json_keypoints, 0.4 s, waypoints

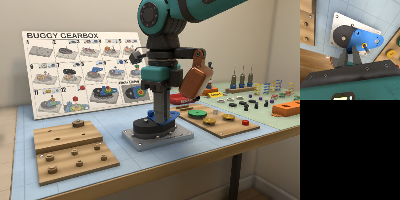R 457 1 864, 0 0 -100, 22 -98 0, 16. Camera 132 411 1044, 64 -73 -26, -75 -66 0
{"arm": {"points": [457.1, 1.4, 984.4, 453.0, 18.3, 864.4, 460.7, -16.5, 864.5]}}

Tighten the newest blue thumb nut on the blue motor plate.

{"arm": {"points": [456.7, 0.7, 984.7, 436.3, 15.3, 864.7, 477.0, -14.8, 864.8]}}
